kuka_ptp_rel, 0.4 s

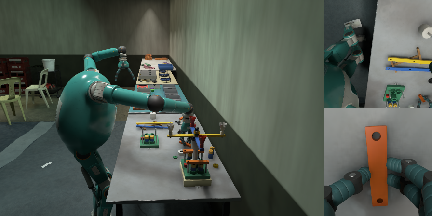R joints 77 66 -77 79 90 -73 9, 534 -347 816, -1 0 -100, 93 36 0, 15, tips 0 -16 144, 12 16 146, -12 16 146. L joints 113 112 -75 120 -54 96 23, 316 347 1133, 1 -20 -98, 97 -25 6, 126, tips 0 75 145, 12 -74 147, -12 -74 147. Torso joints 464. Base. Camera -191 -1666 1506, 37 88 -29, 92 -38 1

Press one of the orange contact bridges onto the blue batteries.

R: PTP_REL {A1 4.01, A2 4.89, A3 0.31, A4 6.86, A5 2.23, A6 -3.80, A7 -2.85}
R: GRIP(0.9)
L: PTP_REL {A1 0.03, A2 0.07, A3 0.03, A4 0.02, A5 0.03, A6 0.03, A7 -0.02}
